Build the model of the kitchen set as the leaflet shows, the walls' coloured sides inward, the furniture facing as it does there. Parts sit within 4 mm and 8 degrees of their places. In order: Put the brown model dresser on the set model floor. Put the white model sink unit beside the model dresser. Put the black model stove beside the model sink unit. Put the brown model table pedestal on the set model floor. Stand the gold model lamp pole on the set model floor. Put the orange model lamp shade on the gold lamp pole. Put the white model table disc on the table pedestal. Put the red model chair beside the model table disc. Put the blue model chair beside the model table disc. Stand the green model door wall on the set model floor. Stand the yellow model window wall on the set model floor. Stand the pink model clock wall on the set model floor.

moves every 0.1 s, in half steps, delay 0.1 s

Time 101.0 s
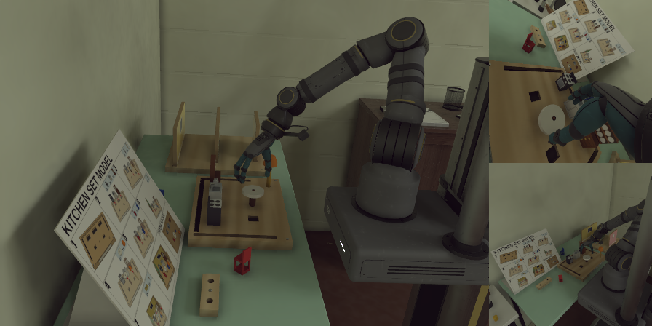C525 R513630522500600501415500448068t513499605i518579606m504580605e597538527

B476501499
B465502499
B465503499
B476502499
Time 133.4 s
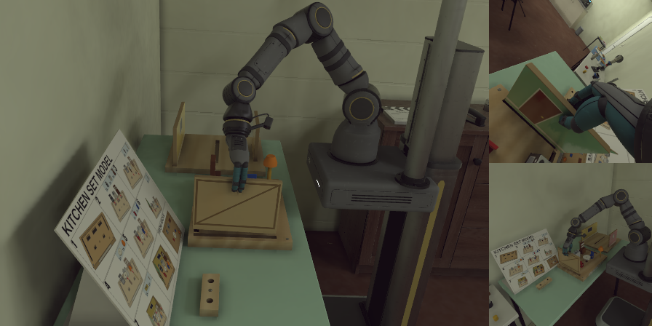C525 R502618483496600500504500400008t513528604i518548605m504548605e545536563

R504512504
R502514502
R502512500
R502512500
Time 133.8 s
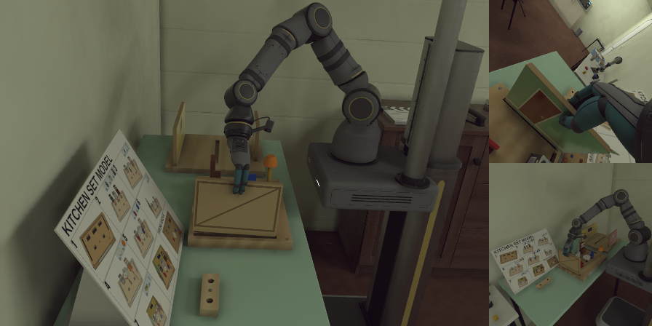C525 R502620484494600498504499400008t513528604i518548605m504548605e544536564

R504510502
R506506502
R502504502
R498502502500500498500
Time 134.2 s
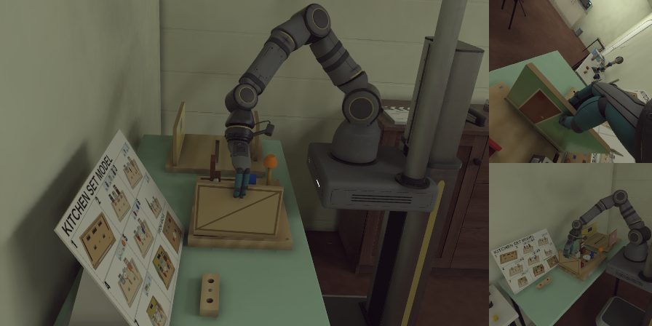C525 R503622484494600498505499400008t513528604i518548605m504548605e544537564

R496504502500500496500
R494504502500500494500
R494506502
R494508502500500496500
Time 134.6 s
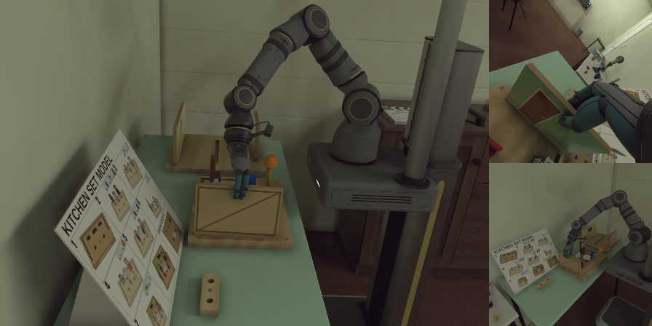C525 R502623484497600499505499400008t513528604i518548605m504548605e542538563

R496510502
R496510500t500508498i500496499
R498508500
hold
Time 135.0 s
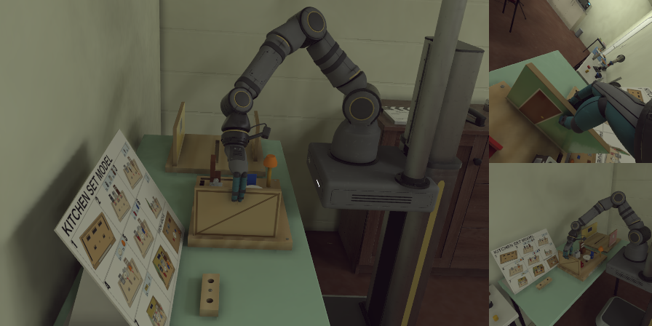C525 R502624484498600499504499400008t513528604i518548605m504548605e541539563

R500500502
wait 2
Rt500504499i500498499m500498499
Rt500500499i500499500m500499500
Rt500499500i500501500m500501500
Rt500499500i500502500m500502500
Rt500498500i500503500m500503500
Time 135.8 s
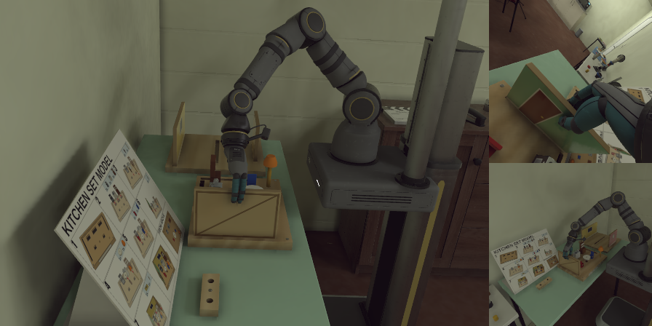C525 R502625484498600499505499400011t513526604i518549605m504549605e541539563

Rt500497500i500503500m500503500
Rt500496500i500505500m500505500
Rt500498500i500505500m500505500
hold
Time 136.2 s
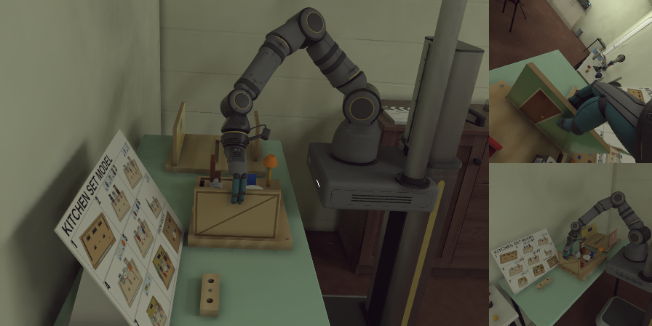C525 R502625484498600499505499400019t513523604i518554605m504554605e541539563

hold
hold
Rm499501500
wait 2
R498474504
R495448512500502500500t500498500i499502500m500502500
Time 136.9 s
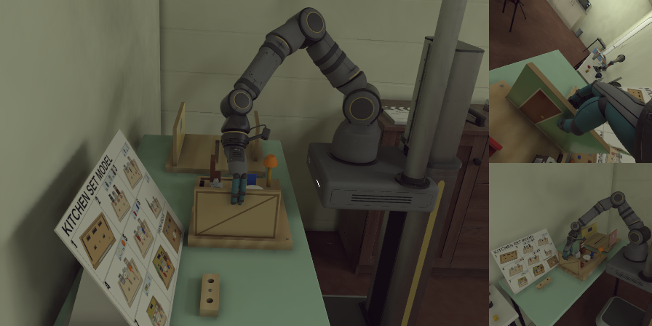C525 R502625484498600499505499400021t513522604i518556605m503557605e541539563

R488424529500506500500
R482420553500514500500
R471436578500526498500i500501500
R464460598500536498500
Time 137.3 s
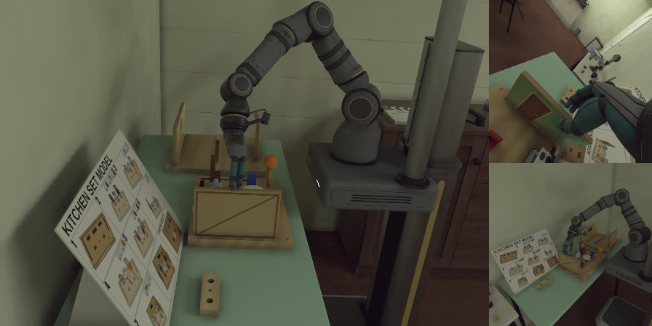C525 R500613489498600499499499400025t512521604i517558605m503558605e550533567

R457482611500542498500
R454494617500542498500t500499501
R454500621500542500500
R452502621500542500500
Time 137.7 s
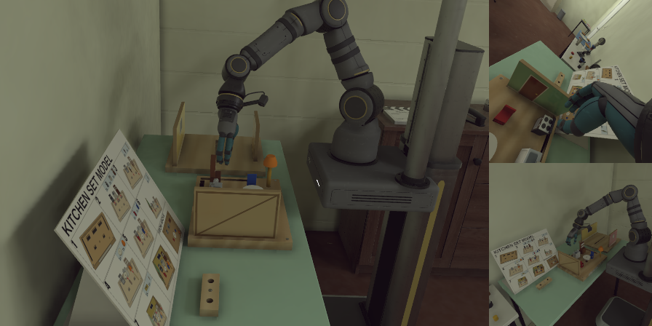C525 R492609509498600499475499403026t512520604i518558605m503558605e558529572

R452502621500542500500
R454502621500540498500
R454500621500540498500
R452500623500542500500
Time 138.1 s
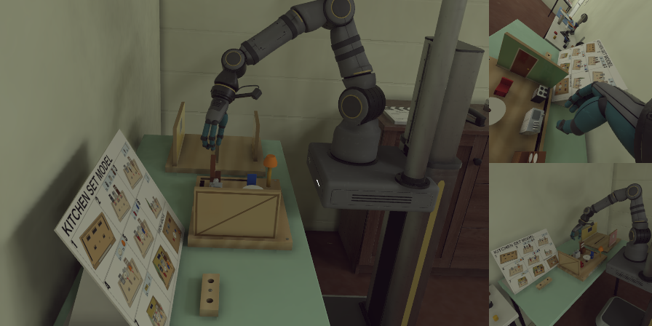C525 R484609530499600499451499413026t512520605i518558605m503558605e562528576

R452502621500542500500
R452502621500542500500
R452502621502542500500
R454500621502542500500
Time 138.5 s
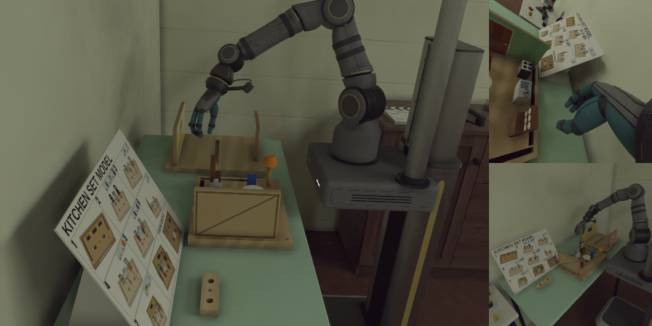C525 R476610552499600499430498428026t512520605i518558605m503558605e562529579

R454502621502542498500
R454502621500540498500
R452502619500540500500
R452500619500542500500
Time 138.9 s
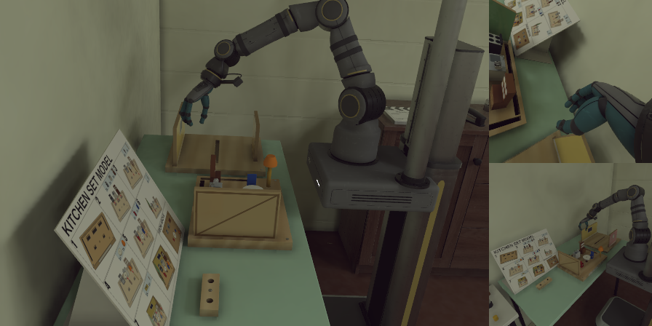C525 R468610573500600500415499448026t512520605i518558605m503558605e559532583

R452500621502542500500
R454502621502542500500
R454502621502542500500
R454502619500542500500
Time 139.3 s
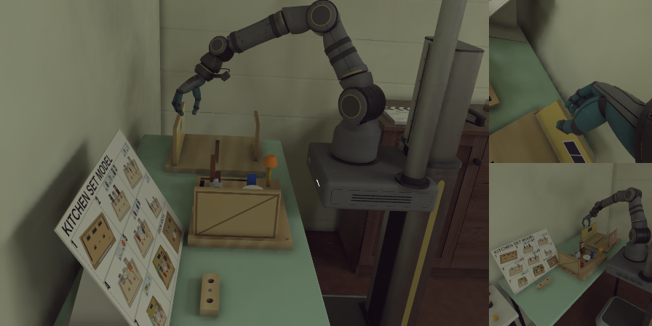C525 R459610595500600500404500471026t512520605i518558605m503558605e554537587

R457508611500540500500
R462516598500536500500
R474530564502524500500
R486538535
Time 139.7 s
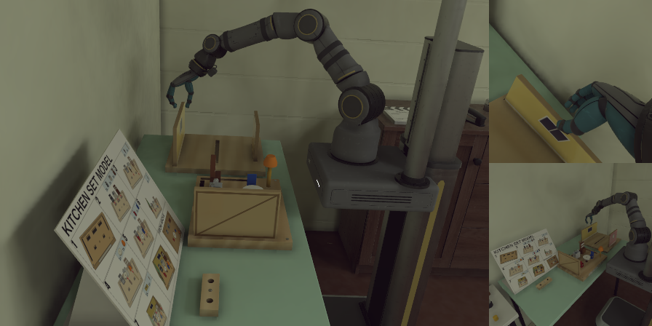C525 R452612614500600499400500495026t512520605i518558605m503558605e547544590

R495530512
hold
hold
R500500498
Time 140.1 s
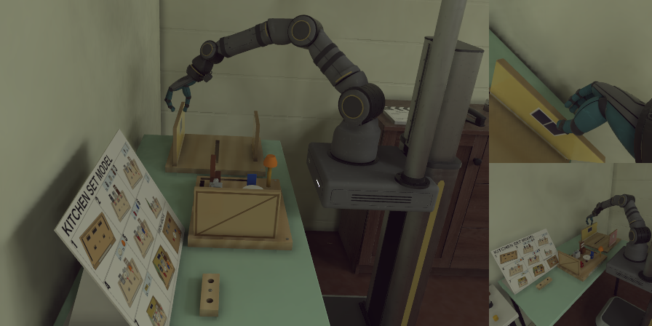C525 R451617617500600500400500498026t512520605i518558605m503558605e546546591

hold
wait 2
R500518500
R500538500
R500550500
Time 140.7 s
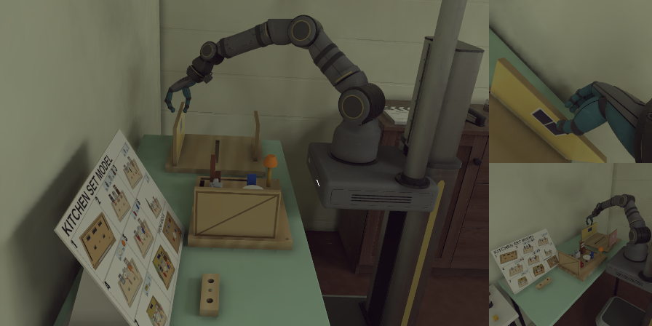C525 R451620617500600500400500498026t512520605i518558605m503558605e545546592

R498544500
R498528500
R500514500
hold
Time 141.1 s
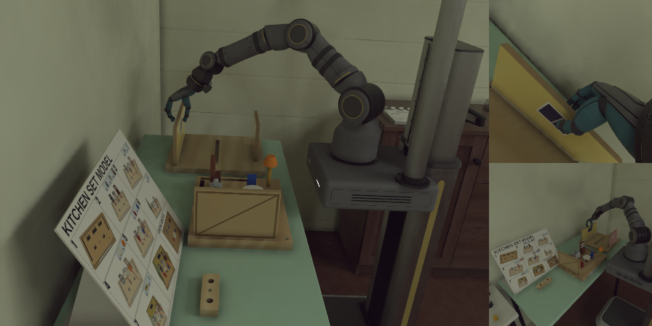C525 R451626617500600500400500498026t512520605i518558605m503558605e544549593

Rt500504500i500498500m500498500
Rt500506500i500495500m500495500
Rt500506500
Rt500506500i500495500m500495500
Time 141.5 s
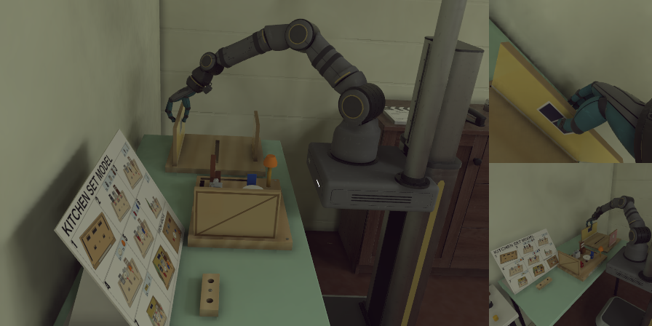C525 R451626617500600500400500498018t512524605i518555605m503555605e544549593

Rt500505500i500495500m500495500
Rt500505500i500495500m500495500
Rt500506500i500495500m500495500
Rt500502499i500498500m501500500
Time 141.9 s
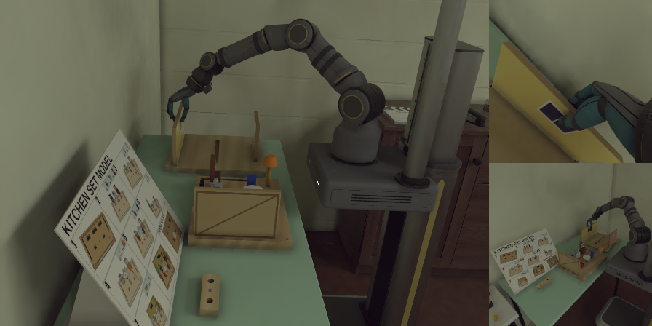C525 R451626617500600500400500498009t512528605i518550606m503550606e544549593

Rt501506498i500497499m500499499
Rt501510496i500495497m500498498
Rt501511496i500494497m500497498
Rm500496499
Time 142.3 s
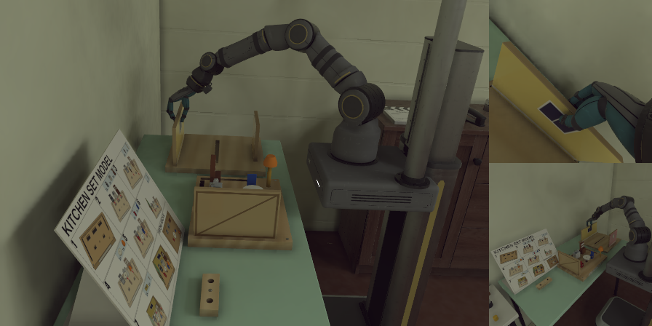C525 R451626617500600500400500498008t513530604i518550605m503550605e544549593

hold
hold
R500478500
R500458496
